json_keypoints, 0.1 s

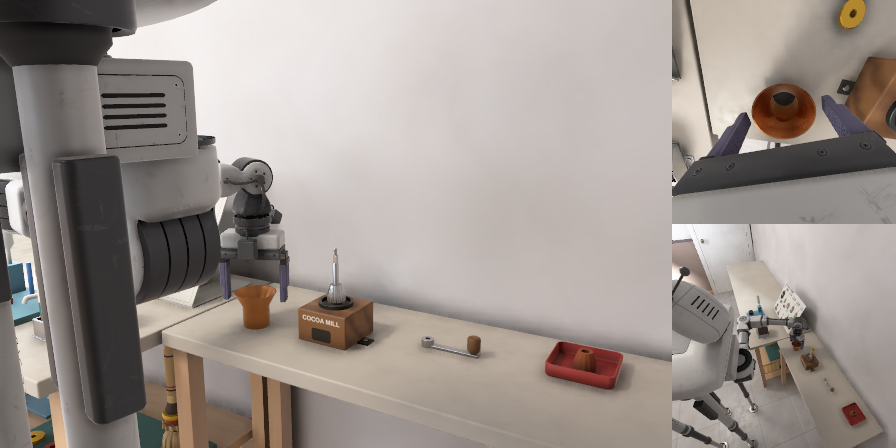R 589 323 63, 0 1 -100, 61 -80 0, 100. Base. Camera -24 -544 425, 67 71 -21, 72 -69 -1
{"arm": {"points": [588.5, 321.8, 183.2, 552.3, 370.2, 63.4, 624.9, 274.8, 62.9]}, "base": [0.0, 0.0, 0.000]}

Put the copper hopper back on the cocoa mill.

{"arm": {"points": [588.5, 321.8, 183.2, 559.9, 360.2, 63.4, 617.3, 284.8, 63.0]}, "base": [-0.2, 0.1, 0.000]}
